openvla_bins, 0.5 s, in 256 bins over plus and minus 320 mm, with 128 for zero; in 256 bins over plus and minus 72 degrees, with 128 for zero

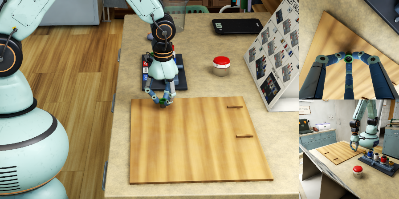R 44 -1 1596, 2 86 50, 100 -6 7, 21, tips 0 -20 147, 15 9 147, -17 9 147. Base. Camera 1697, -2 -87 -50

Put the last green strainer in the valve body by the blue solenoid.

127 108 123 128 129 128 9 128 130 127 126 127 127 130 127 126 128 128 128
